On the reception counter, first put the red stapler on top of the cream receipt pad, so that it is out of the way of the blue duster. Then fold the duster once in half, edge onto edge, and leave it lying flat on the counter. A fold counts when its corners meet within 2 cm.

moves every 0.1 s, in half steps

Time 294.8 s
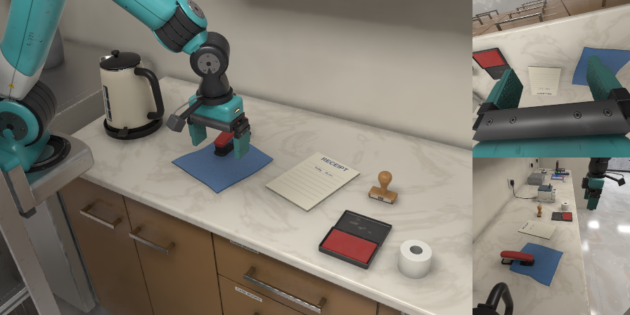C534 R484638465500600500417500555094e428533467

hold
R500502511
R500508526
R500516554500498500500
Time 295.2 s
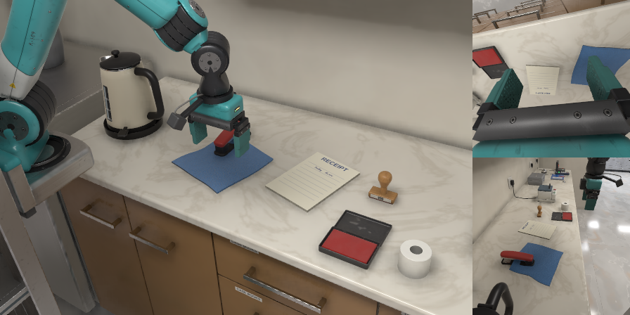C534 R484639469500600500417500555094e429533468

R502524584500498500497
R501530603500498500500
R501534614500498500500
R502534618500498500500
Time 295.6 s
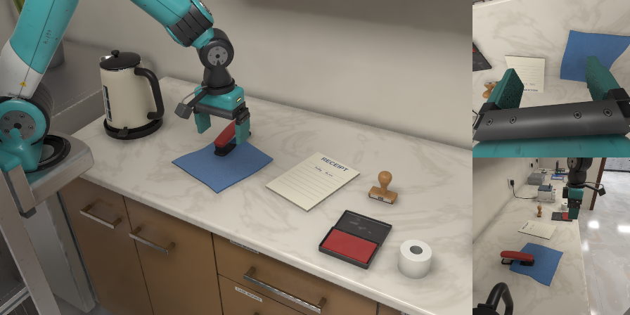C534 R484646492500600500416500554091e433537478

R502534618500496500500
R501532614
R501532614502498499496
R502534616502498499500
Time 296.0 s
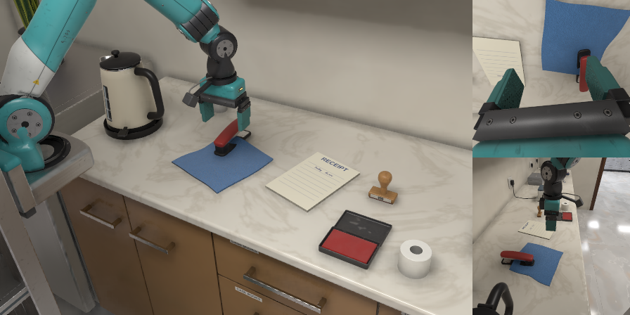C534 R484653516500600500415500552087e438543492

R502534618
R501536614500498500500
R502540611500496500500
R501548599
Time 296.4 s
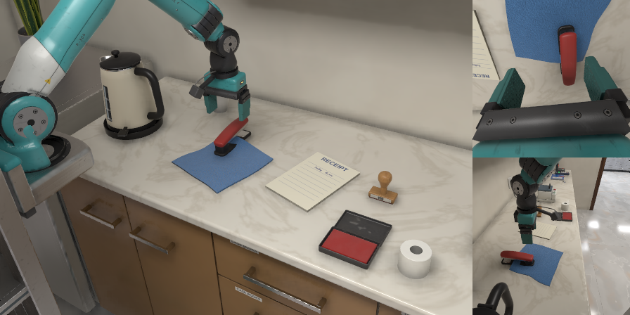C534 R485661540500600499414500550087e442553507

R501560588
R501558566
R501544540
R502524521
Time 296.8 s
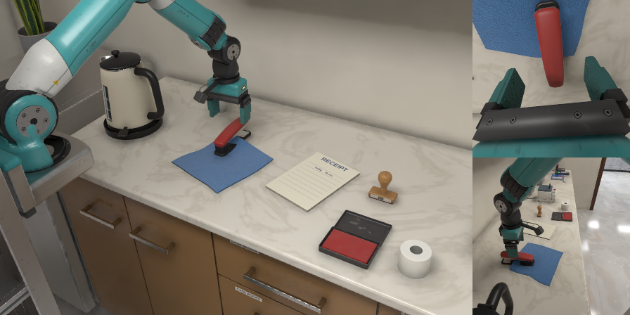C534 R485672553500600499414500550087e444565517

R500510506
hold
hold
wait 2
R500506500
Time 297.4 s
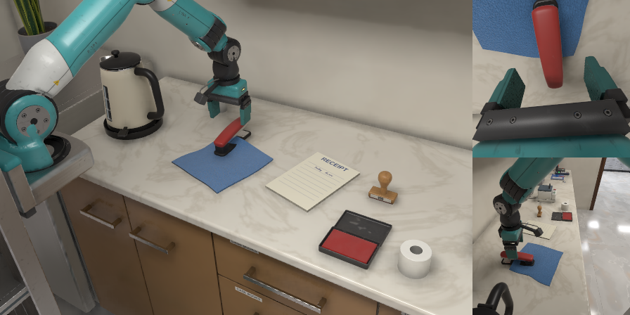C534 R485672553500600500414500550087e445566518

R500516500
R499534498502504499500
R499546498502506499500
R497552497500506500500
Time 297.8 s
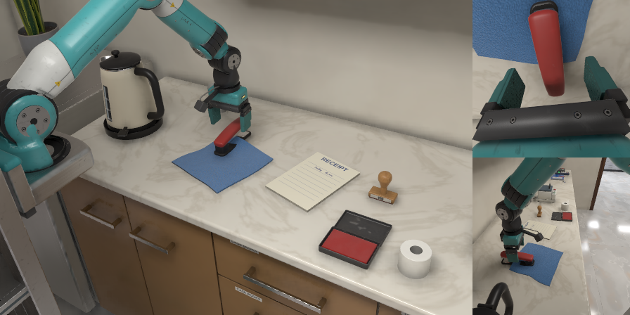C534 R485679553500600500415500552087e447570519

R497548499500504500500
R499536498500504500500
R499524498
hold
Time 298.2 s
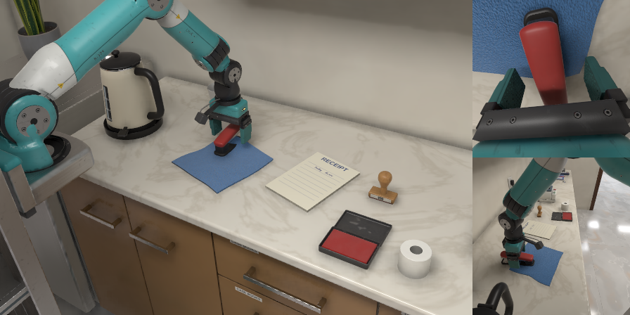C534 R484687553500600500416500555087e449575521

R500502500
R500500500
hold
R500500500500500500460
R500500500500500500460
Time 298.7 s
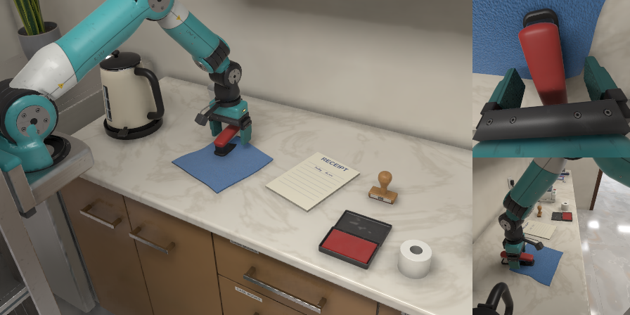C534 R484687553500600500416500555086e449576521

R500500500500500500460
R500500500500500500460
R500498500500500500460
R500498500500500500490
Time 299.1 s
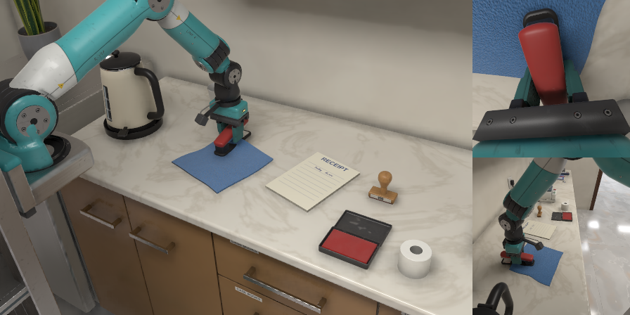C534 R484687553500600500416500555035e449576521

R498498501500500500490
R493486505500500500490
R490470506500498500500
R493448503
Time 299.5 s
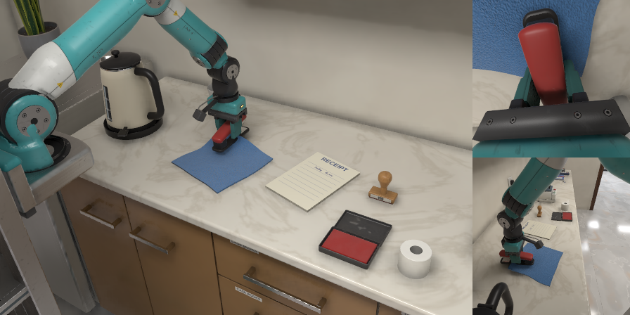C534 R483683554500600500416500554035e447573521

R501438491500496500500
R533456465
R567484436
R583498423
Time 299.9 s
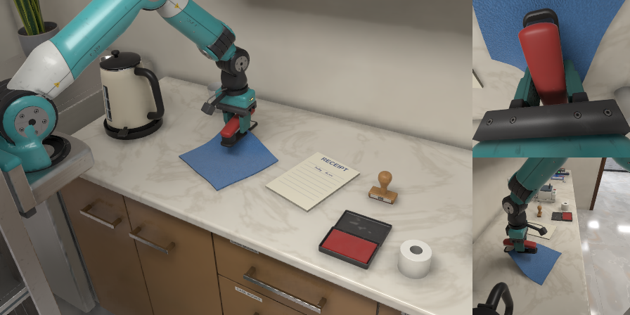C534 R492676544500600500415500553035e449568515

R586498420
R585500422
R585500422
R583498423
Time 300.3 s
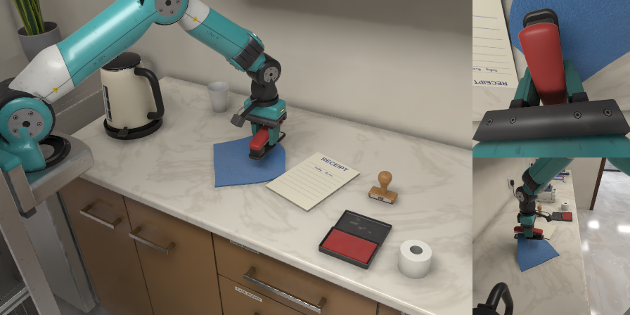C534 R511676528500600500415500553035e459572504

R582498421
R583498423
R583500423
R575510431
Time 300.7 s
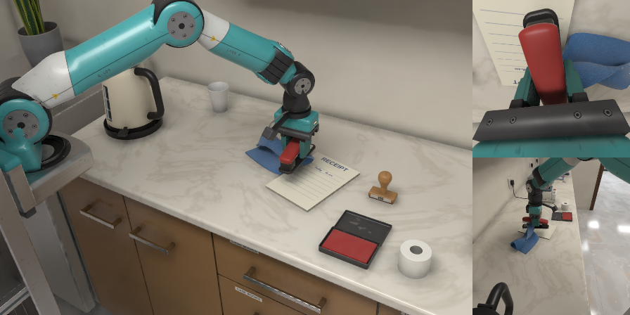C534 R528676511500600500415500553035e467580493

R565524441
R538540465
R514548486
R502540499
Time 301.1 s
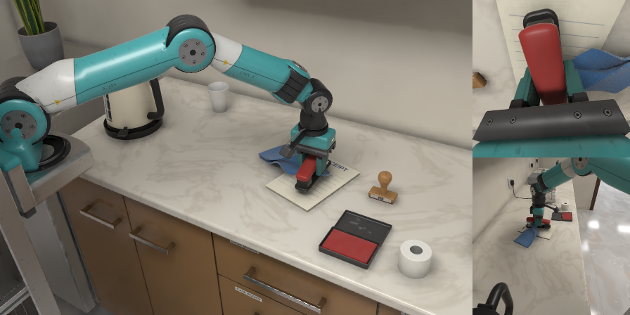C534 R536684505500600501415500553035e472591489

R500528500
R496528502
hold
R494522502
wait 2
R494518502
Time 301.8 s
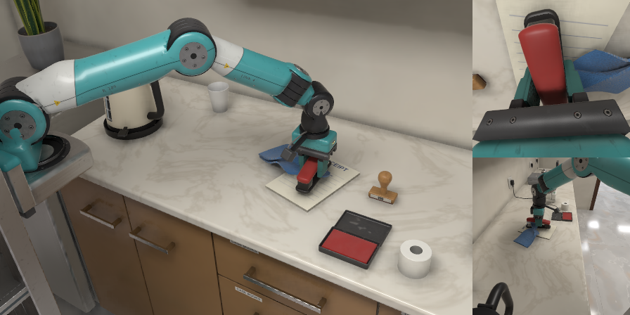C534 R536685504500600502415499552035e472593488

R494514502
R494506502
R494496502
R494488502
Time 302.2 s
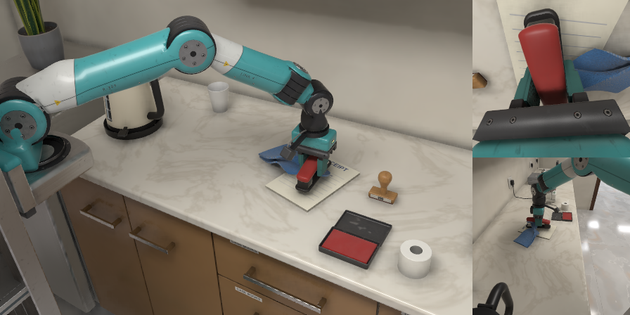C534 R536684505500600501415500553035e472591488

R496482502
R498482501
R500486500
hold
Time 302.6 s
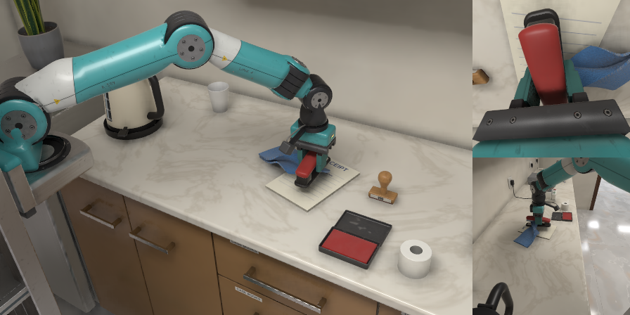C534 R535681505500600500415500553035e471589489

R500496500
hold
hold
R497498499497500503500
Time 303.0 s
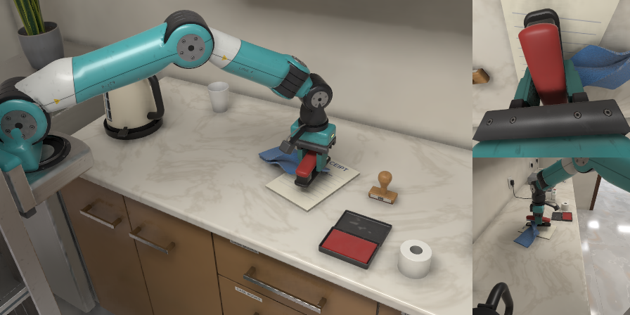C534 R535681505500600500415500553035e471589489

R496496495493500505500
R491496489490500506500
R489494483485500510500
R487492479480500515500
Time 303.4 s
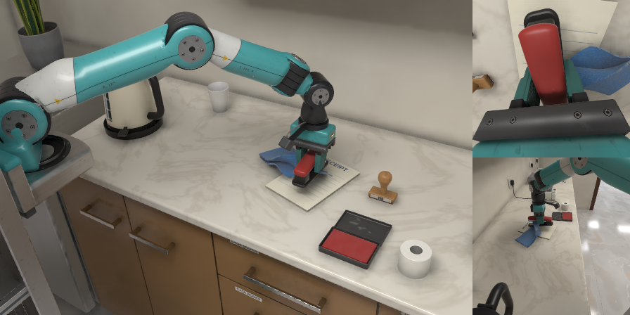C534 R534680502493599491415499553035e471590490

R485492480477500513500
R485490480477500513500
R486492482481500512500
R490494487487500510500
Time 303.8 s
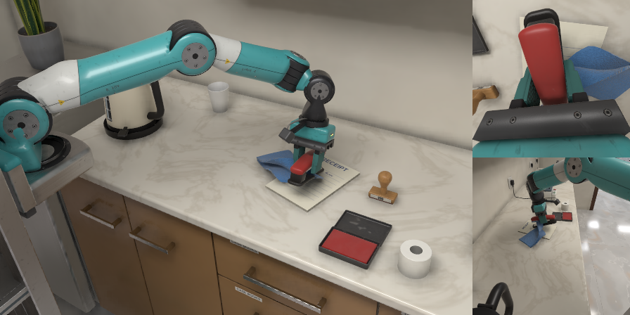C534 R531678498485596477415499553035e471596495

R493496492491500506500
R495498498495500504500
hold
hold
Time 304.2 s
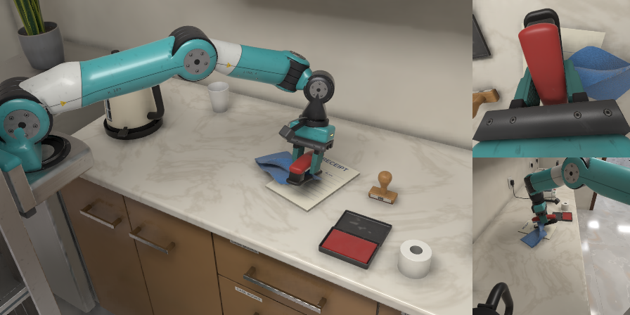C534 R530678497482595474415498553035e471600497

hold
hold
R499490503501500497500
R496478506503500497500
R493458509505500496500
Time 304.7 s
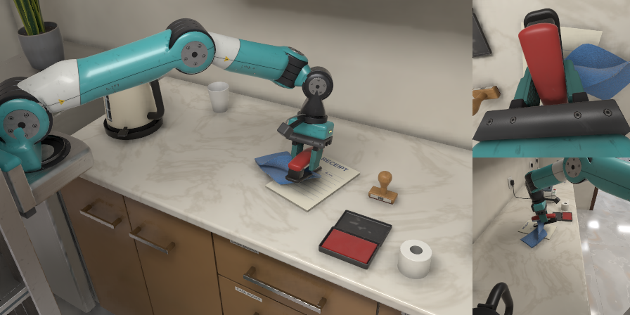C534 R530675498484596476415499553035e470596497

R491446515509500494500
R485436521510500494500
R480436525510500494500
R473442530510500494500
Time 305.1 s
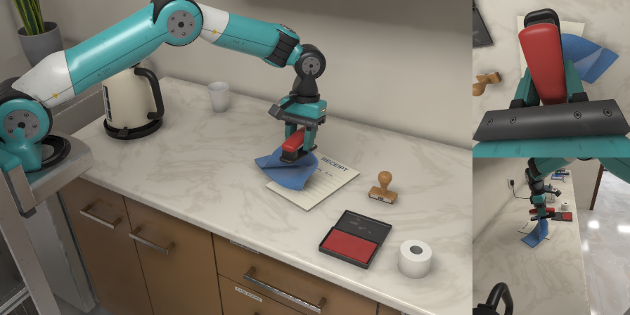C534 R526662503489598483415500553035e466580495

R469448534509500494500
R464454538509500494500
R460456540509500494500
R461458537507500495500
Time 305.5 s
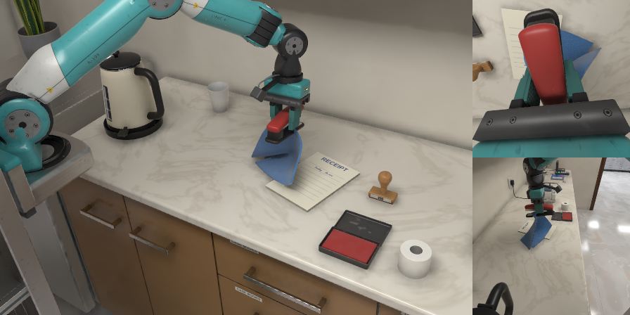C534 R518653511493599489415500553035e459566495

R465460536507500495500
R474470526506500498500
R483480516504500498500
R490492508
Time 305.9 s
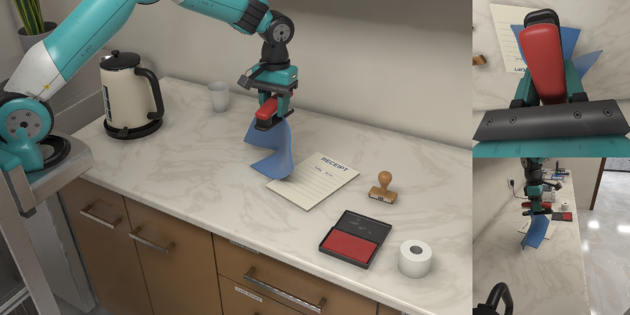C534 R513647516495600492415500553035e453558495

hold
hold
hold
hold
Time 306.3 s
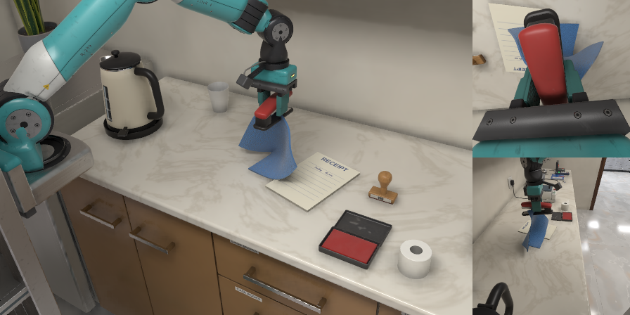C534 R513647516495600492415500553035e453558495

hold
hold
hold
hold
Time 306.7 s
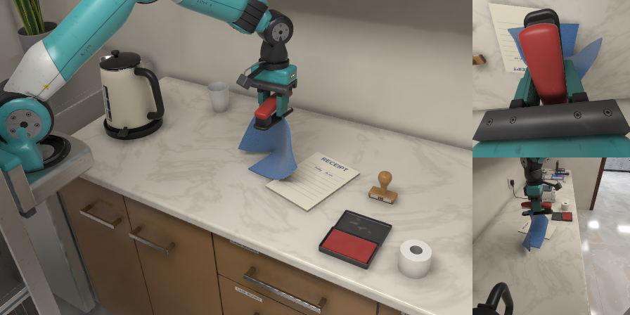C534 R513648516495600492415500553035e453558495

hold
hold
hold
hold
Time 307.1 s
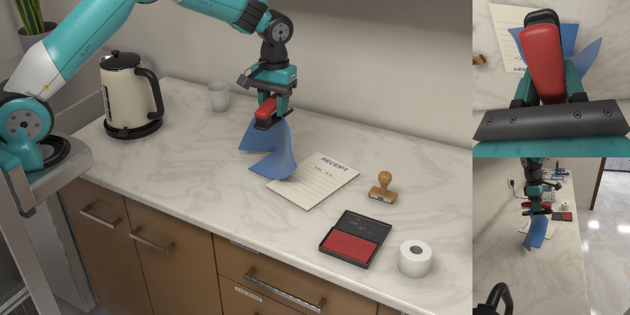C534 R513648516495600492415500553035e453558495

hold
hold
hold
hold
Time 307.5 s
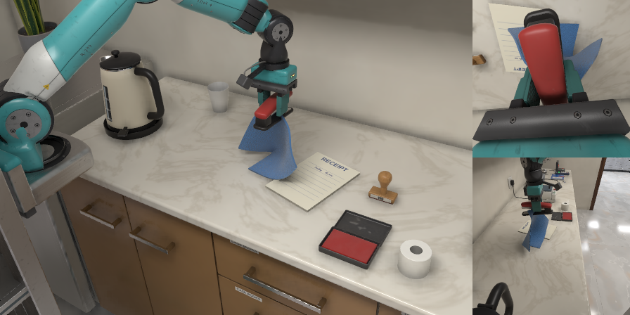C534 R513648516495600492415500553035e453558495

hold
R495490504500502500500
R489480509502506499500
R476464516502510499500
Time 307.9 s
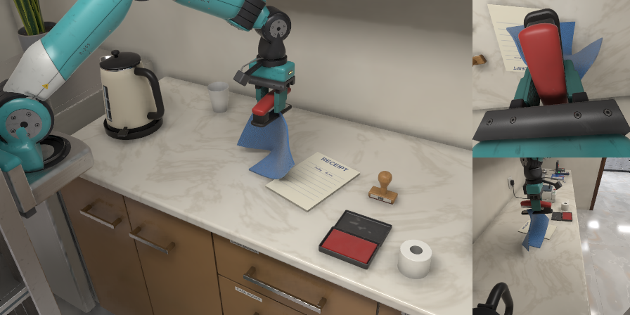C534 R511645517496600493417500556035e452557495

R468452522500514500500
R461442527500516500500
R459442527501520502500
R461446527501528502500
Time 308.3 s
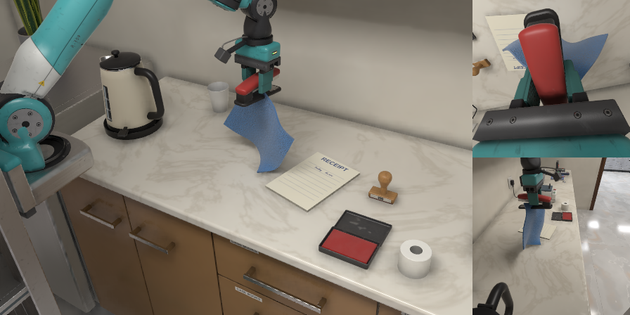C534 R503633522494600494425500566035e444549495

R463452530500538500500
R469464530500546500500
R475478528501550502500
R481486523503550501500
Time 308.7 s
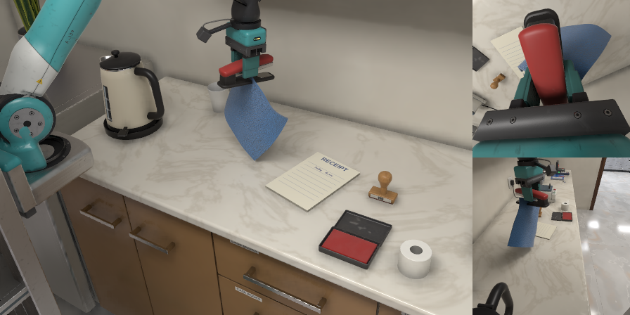C534 R497627528492600496452499588035e439545496

R483488522502552499500
R485490521500552500500
R485492521500552500500
R487494520502552499500
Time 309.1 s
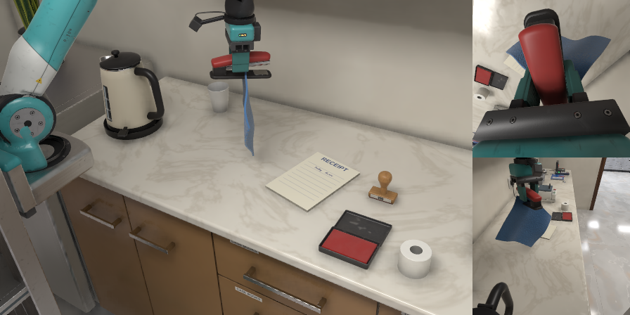C534 R494625533492600500489499599035e437544496

R489496520503552501500
R489498520503552501500
R489498520503552501500
R489496520500552500500
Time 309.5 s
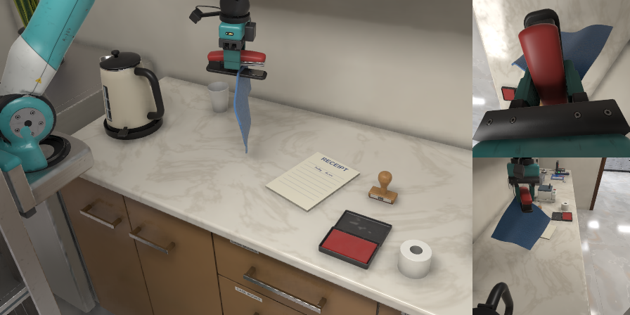C534 R491625537492600505527498596035e436543496

R490496517500552500500
R489496520503552501500
R489496520503552501500
R489498520501552502500
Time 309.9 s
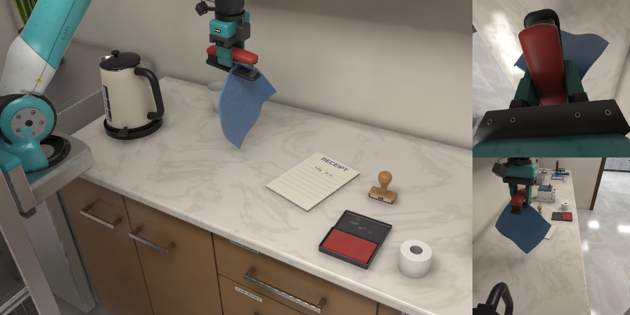C534 R489625542494600508562497579035e434542497

R488498518501552502500
R489498520503552501500
R489496520503550501500
R490496519503552501500
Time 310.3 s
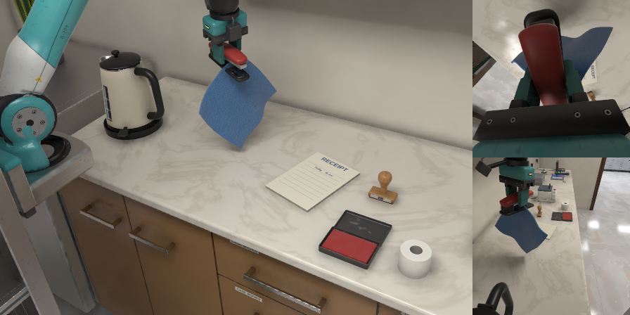C534 R486625546497599511587497550035e432541498

R490496517501552502500
R488496518501552502500
R489498520501550502500
R490498519503550501500
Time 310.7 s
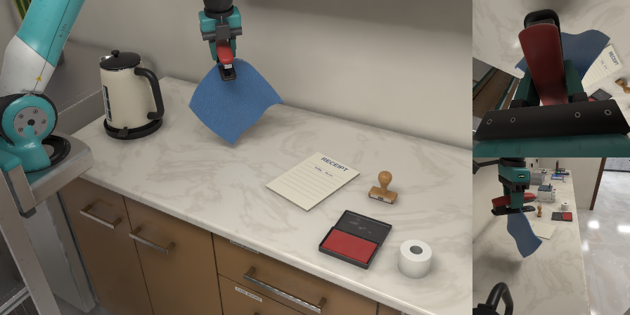C534 R484624550500599513599498513035e430541499

R490498519503550501500
R490496517501550502500
R491496515501544502500
R492496512503532501500
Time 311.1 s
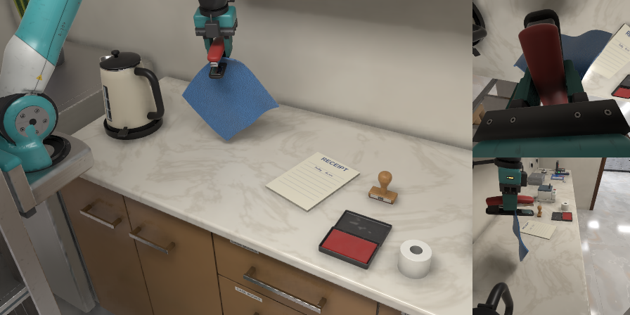C534 R482624553503599513598500479035e428540500

R496498506500522500500
R499500503500512500500
hold
hold
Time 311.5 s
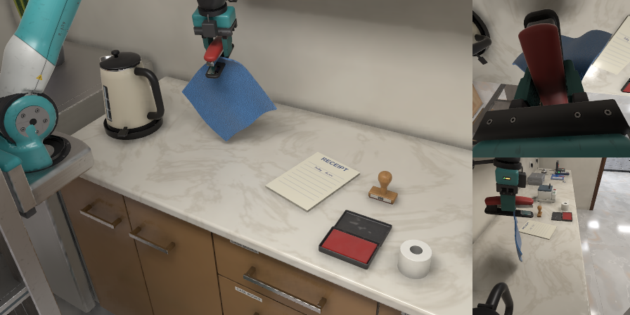C534 R482624554504599513596500472035e428540501

hold
hold
hold
hold
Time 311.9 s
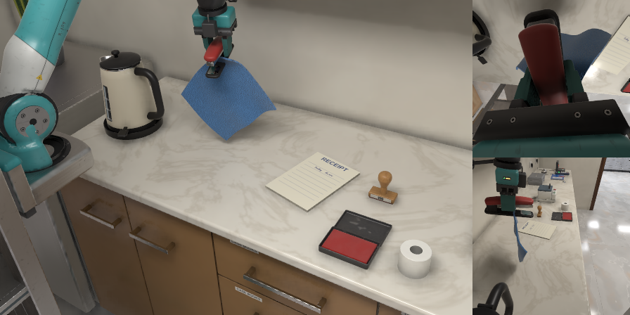C534 R482624554504599513596500472035e428540501

hold
hold
hold
hold
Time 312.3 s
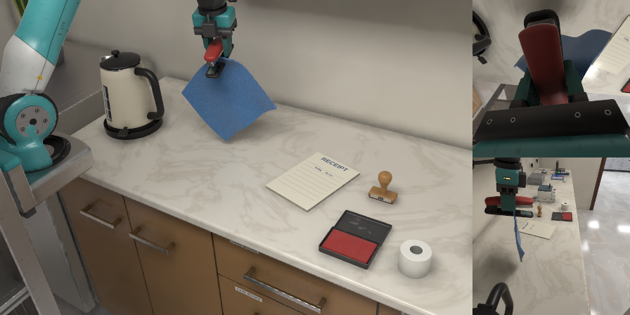C534 R482624554504599513596500472035e428540501

hold
hold
R502500510502500499500
R504502520504500498500
R510504535508500499500
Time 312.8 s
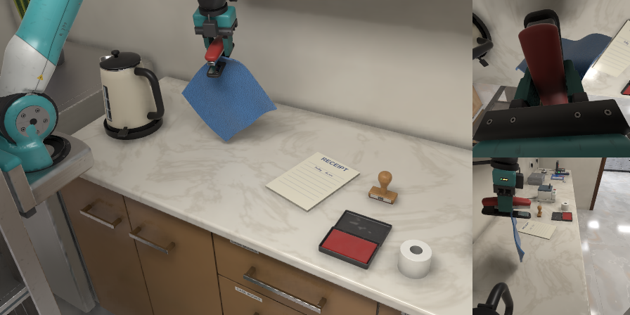C534 R482625557505599515596500472035e428541502

R514508544512500497500
R512520540516500496500
R508530525517500495500
R498534494516500496500
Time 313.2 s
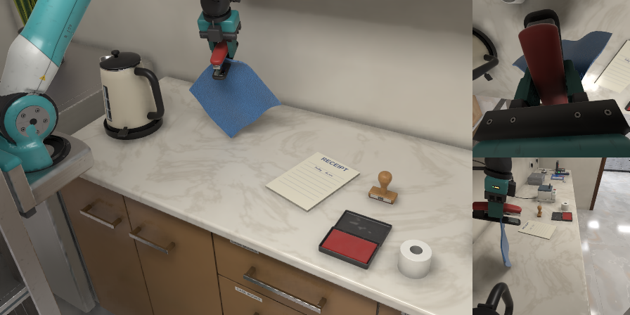C534 R485630564507596526596500472035e431544504

R488536466511500495500
R483534453511500495500
R484536450514500497500
R483536448516500496500
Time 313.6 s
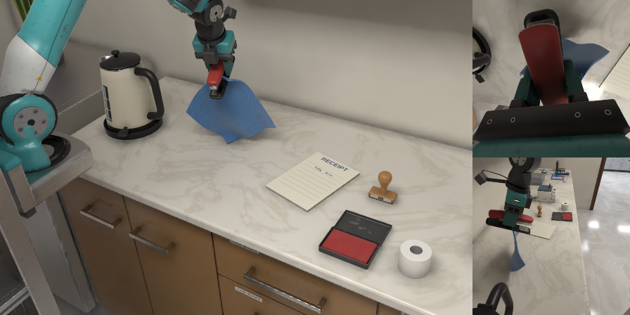C534 R481638554510593535596500472035e431541499

R483534448517500495500
R482534449517500495500
R482534449517500495500
R482534451517500495500
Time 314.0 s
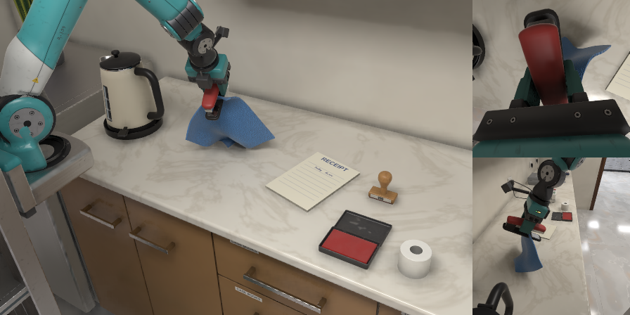C534 R478646543514587547596500472035e433540493

R484534450517500495500
R485534452519500494500
R484532455521500494500
R484534455521500494500
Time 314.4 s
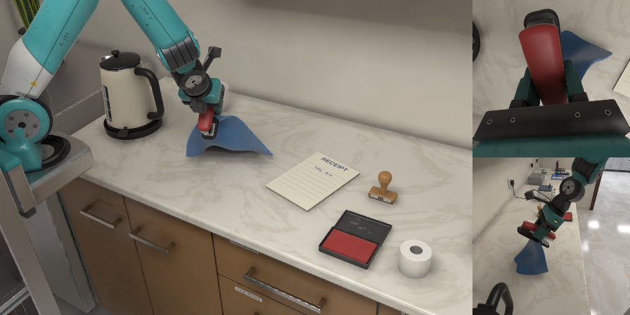C534 R474653533518579559596500472035e440543487

R483536453521500494500
R484534455521498494500
R485532457524498495500
R485532457524500495500
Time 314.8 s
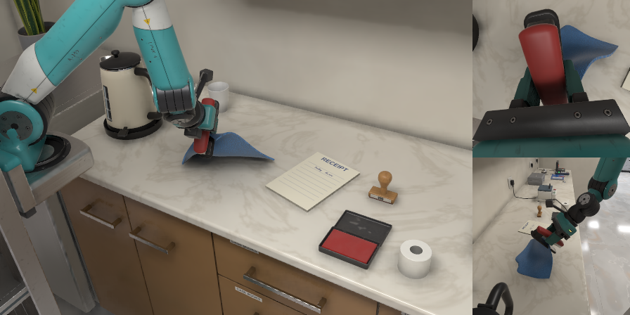C534 R471661524521567571596500472035e454553476

R485530458523500493500
R487526462523500493500
R489526463523500493500
R488526464525500492500
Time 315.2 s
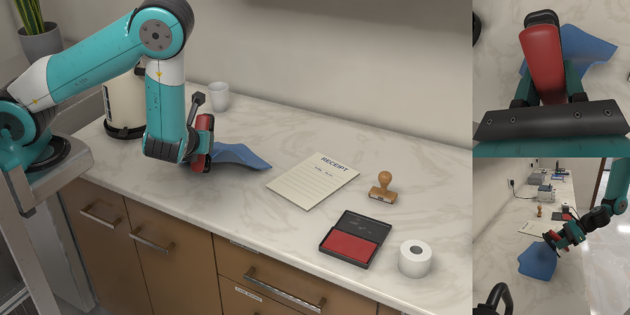C534 R469666515524553581596500472035e466571459

R486524467523500493500
R491518471519500494500
R493510483514500497500
R496506491507500497500
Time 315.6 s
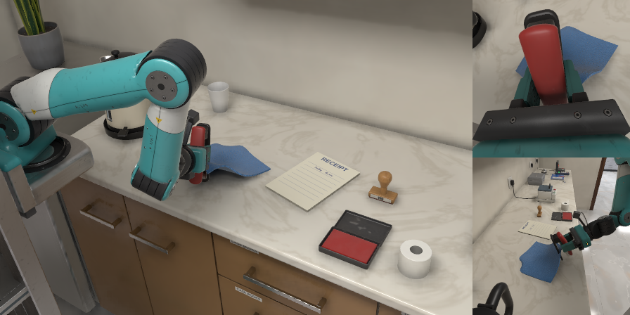C534 R467670510526541587596500471035e469586444

hold
hold
hold
R500498500
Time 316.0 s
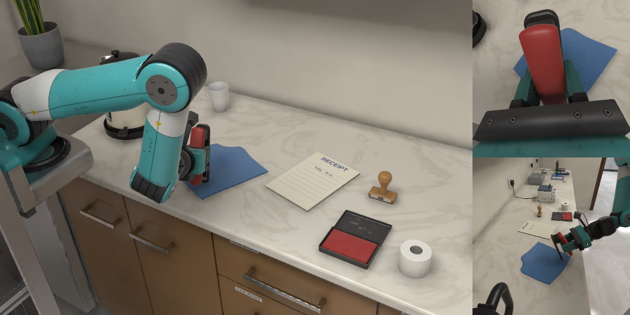C534 R467670510526541587596499472035e469587443

hold
hold
R502490499498500501500
R506478500494500502500
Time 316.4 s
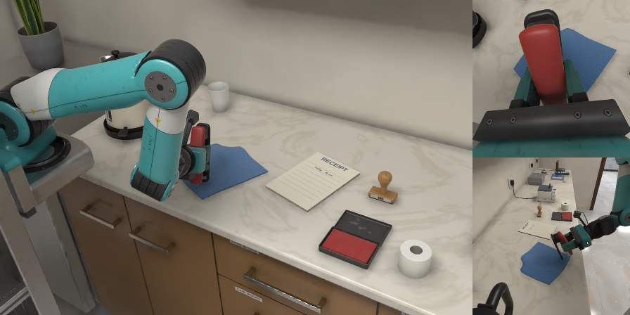C534 R467669510526542587596500472035e469586443

R518466497487500505500
R531460496480502508500
R545468495474504511500
R558478494470506510500
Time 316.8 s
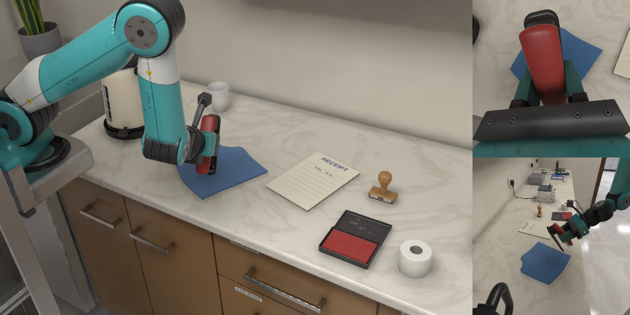C534 R475662509524557579595501470035e462567452

R560484493470506510500
R553484493473508509500
R540488492481506506500
R524492497488504503500
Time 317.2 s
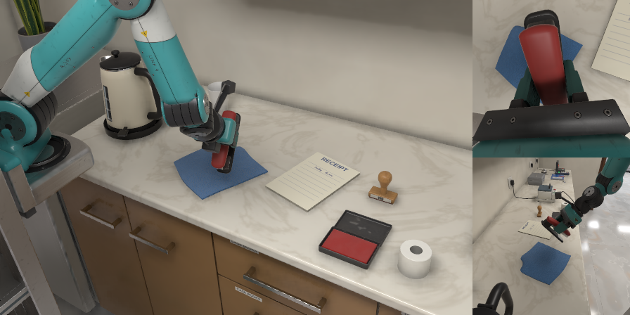C534 R485660508524571567594501466035e455554463

R510496498494502500500
hold
hold
R500500500
R502500499
